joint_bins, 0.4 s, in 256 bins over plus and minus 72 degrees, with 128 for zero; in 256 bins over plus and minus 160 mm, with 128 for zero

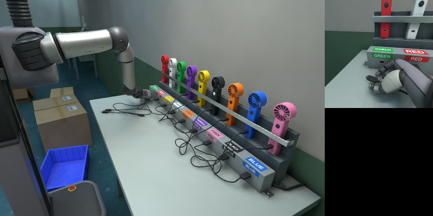R joints 101 2 25 91 -8 39 34, 563 70 813, 21 70 -68, 96 -29 0, 12, tips 12 22 105, 13 57 106, 6 36 62, -8 34 56. Torso joints 776. Base. Camera 107 -941 1269, 45 78 -43, 87 -49 1

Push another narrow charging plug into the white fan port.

127 127 128 126 127 127 128 18 128 131 128 128 124 128 128 128 128 128 128 127 128 128 128 128
